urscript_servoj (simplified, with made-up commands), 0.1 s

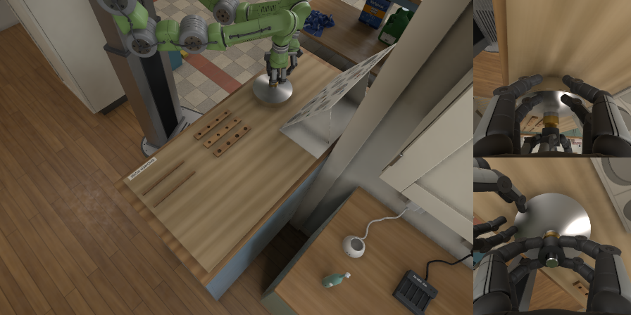R joints -26 10 70 24 132 132 -143, 535 24 975, 0 0 -100, 52 -85 0, 19, tips 18 -19 130, 18 17 131, -18 17 131, -18 -18 131. L joints 4 5 39 67 151 143 -50, 536 120 930, 0 -43 -90, 100 0 0, 30, tips 18 23 146, 18 -23 147, -18 -23 146, -18 23 146. Torso joints 761. Base. Camera 726 -829 1835, -18 46 -87, 92 40 2
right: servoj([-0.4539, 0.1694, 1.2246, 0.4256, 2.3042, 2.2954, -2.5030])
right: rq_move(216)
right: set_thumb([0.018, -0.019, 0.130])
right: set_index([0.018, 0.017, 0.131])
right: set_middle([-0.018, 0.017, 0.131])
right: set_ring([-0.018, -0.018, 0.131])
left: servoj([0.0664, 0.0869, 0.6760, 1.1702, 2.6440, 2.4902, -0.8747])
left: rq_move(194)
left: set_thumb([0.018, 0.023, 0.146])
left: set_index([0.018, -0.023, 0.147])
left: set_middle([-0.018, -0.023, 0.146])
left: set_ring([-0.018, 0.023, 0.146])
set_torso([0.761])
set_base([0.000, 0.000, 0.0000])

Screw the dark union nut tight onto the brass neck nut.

right: servoj([-0.4517, 0.1778, 1.1805, 0.4757, 2.2864, 2.3226, -2.2617])
right: rq_move(247)
right: set_thumb([0.018, -0.010, 0.126])
right: set_index([0.018, 0.002, 0.123])
right: set_middle([-0.018, 0.001, 0.122])
right: set_ring([-0.018, -0.002, 0.122])
left: servoj([0.0624, 0.0878, 0.6701, 1.1679, 2.6427, 2.4817, -0.8708])
left: rq_move(193)
left: set_middle([-0.018, -0.024, 0.146])
left: set_ring([-0.018, 0.023, 0.147])
set_base([0.000, 0.000, -0.0004])
